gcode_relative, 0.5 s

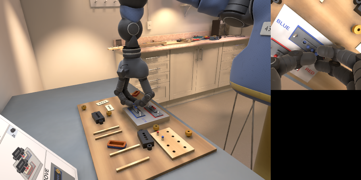R 574 -199 46, 0 0 -100, 63 -78 1, 0, tips 0 -11 158, 15 11 160, -15 8 159. Camera 749 333 319, -30 -89 -36, -94 34 -6

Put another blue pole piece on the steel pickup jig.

G91 G1 X-0.5 Y-0.8 Z3.2
